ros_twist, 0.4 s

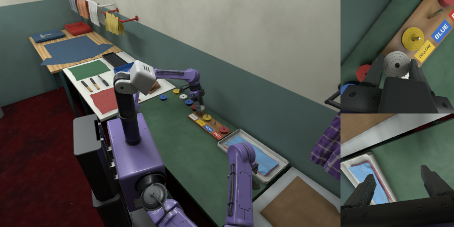R 442 -244 113, 33 9 -94, -94 -9 -34, 93. L 517 302 71, 16 -29 -94, -70 -71 10, 52. Base. Camera -2 -633 887, 25 73 -63, 94 -35 -3

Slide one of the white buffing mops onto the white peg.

right_twist: {linear: {x: 0.000, y: 0.000, z: 0.000}, angular: {x: 0.00, y: 0.00, z: 0.00}}
right_gripper: {position: 0.093}
left_twist: {linear: {x: 0.001, y: 0.000, z: -0.049}, angular: {x: 0.00, y: 0.00, z: 0.00}}
left_gripper: {position: 0.052}
cmd_vel: {linear: {x: 0.000, y: 0.000}, angular: {z: 0.000}}
